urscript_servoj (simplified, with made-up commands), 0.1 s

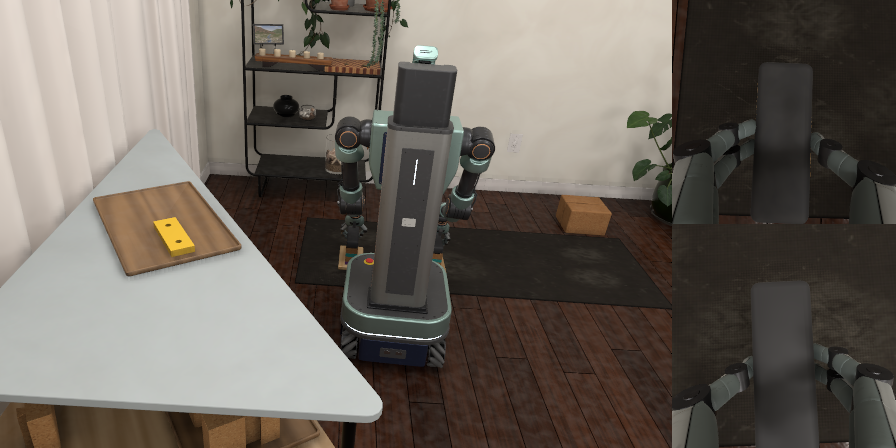R joints 12 -4 55 -4 -46 89, 522 -202 164, 34 1 -94, 5 -100 0, 51, tips 0 -34 145, 12 34 146, -12 34 146. L joints 6 -4 64 -8 -49 95, 500 206 174, 35 2 -94, 3 -100 -2, 51, tips 0 33 144, 12 -35 146, -12 -35 147. Torso joints 297. Base. Camera -1886 145 1546, 87 5 -48, 9 -99 5
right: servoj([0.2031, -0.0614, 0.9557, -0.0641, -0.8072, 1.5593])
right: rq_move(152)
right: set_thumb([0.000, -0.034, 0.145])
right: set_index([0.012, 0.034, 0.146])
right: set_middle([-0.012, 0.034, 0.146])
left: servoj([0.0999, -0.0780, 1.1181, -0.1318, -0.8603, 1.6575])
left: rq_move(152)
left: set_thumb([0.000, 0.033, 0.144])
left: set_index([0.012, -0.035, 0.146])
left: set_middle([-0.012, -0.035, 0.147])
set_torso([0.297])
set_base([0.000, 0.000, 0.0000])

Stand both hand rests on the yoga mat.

right: servoj([0.2093, -0.0598, 0.9296, -0.0629, -0.7844, 1.5623])
right: rq_move(181)
right: set_thumb([0.000, 0.005, 0.130])
right: set_index([0.012, 0.001, 0.135])
right: set_middle([-0.012, 0.001, 0.135])
left: servoj([0.1071, -0.0770, 1.0921, -0.1337, -0.8386, 1.6625])
left: rq_move(182)
left: set_thumb([0.000, -0.005, 0.129])
left: set_index([0.012, -0.002, 0.136])
left: set_middle([-0.012, -0.001, 0.136])
set_base([0.000, 0.000, -0.0001])
